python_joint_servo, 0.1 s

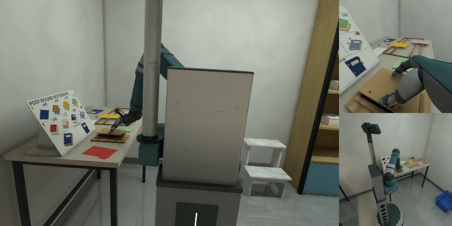R joints -47 48 114 -38 55, 448 474 56, -4 68 -73, 99 11 4, 71, tips 17 3 125, 21 76 125, 4 102 125. Torso joints 637. Base. Camera -706 83 477, 97 4 -25, 5 -100 6
arm.servo_j([-0.826, 0.841, 1.991, -0.669, 0.965])
arm.gripper.move(0.071)
arm.move_thumb(0.017, 0.003, 0.125)
arm.move_index(0.021, 0.076, 0.125)
arm.move_middle(0.004, 0.102, 0.125)
torso.move(0.637)
base.move(0.000, 0.000, 0.000)

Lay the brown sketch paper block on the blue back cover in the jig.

arm.servo_j([-0.825, 0.844, 2.000, -0.699, 0.962])
arm.gripper.move(0.056)
arm.move_thumb(0.015, 0.012, 0.126)
arm.move_index(0.021, 0.077, 0.125)
arm.move_middle(0.005, 0.092, 0.125)
